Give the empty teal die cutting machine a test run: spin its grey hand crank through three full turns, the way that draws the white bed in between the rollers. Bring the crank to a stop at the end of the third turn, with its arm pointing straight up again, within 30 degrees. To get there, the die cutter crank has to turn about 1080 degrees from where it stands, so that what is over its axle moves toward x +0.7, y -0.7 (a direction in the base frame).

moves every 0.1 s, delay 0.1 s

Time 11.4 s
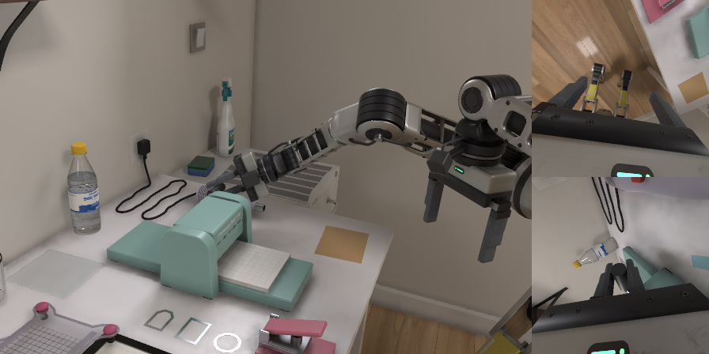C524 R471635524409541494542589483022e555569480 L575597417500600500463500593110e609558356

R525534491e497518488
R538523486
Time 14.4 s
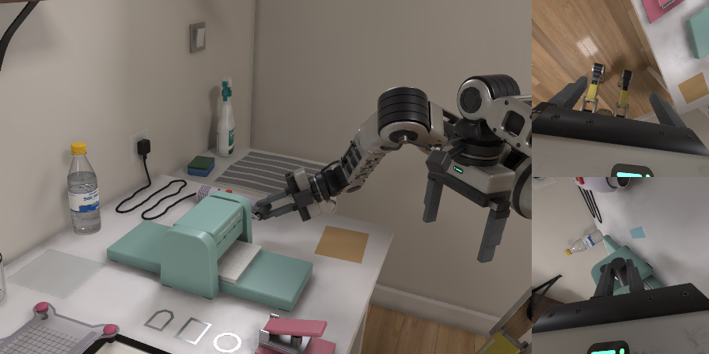C524 R503636511409542494542589483022e563562464 L575597417500600500463500593110e609558356

R482461507
R471471511
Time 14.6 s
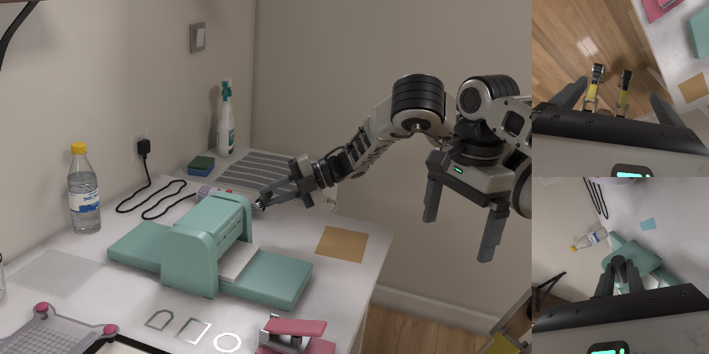C524 R503627511410542494543589483022e568556463 L575597417500600500463500593110e609558356

R465483513
R469493511
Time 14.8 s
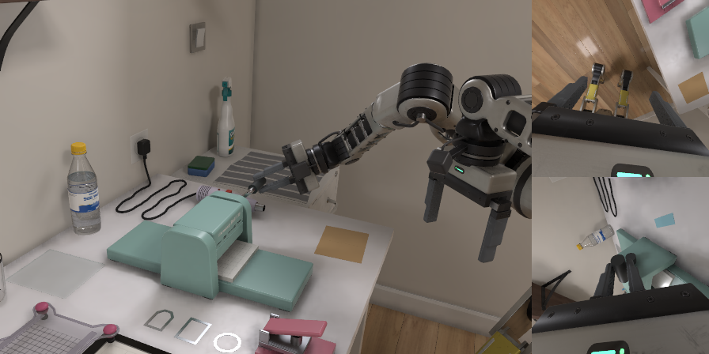C524 R498620513409542494542589483022e569552465 L575597417500600500463500593110e609558356

R477498509
R487500505
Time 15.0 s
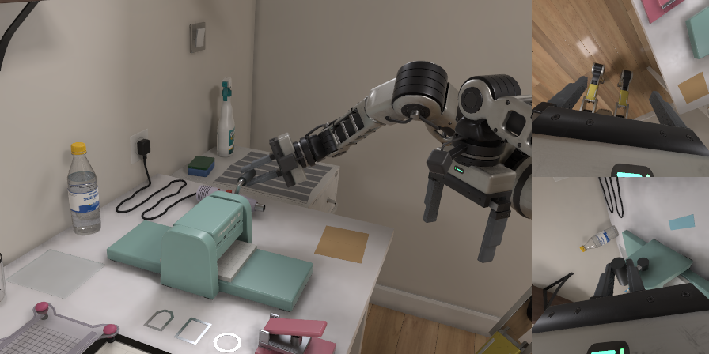C524 R491618516409542494542589483022e567553468 L575597417500600500463500593110e609558356

hold
hold
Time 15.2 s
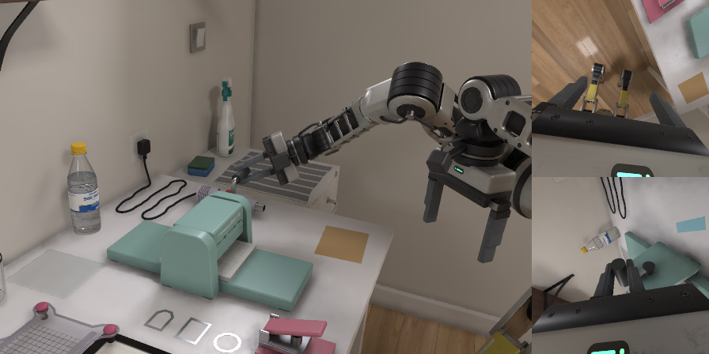C524 R488618517409542494542589483022e566553469 L575597417500600500463500593110e609558356

hold
R499501500500500500533
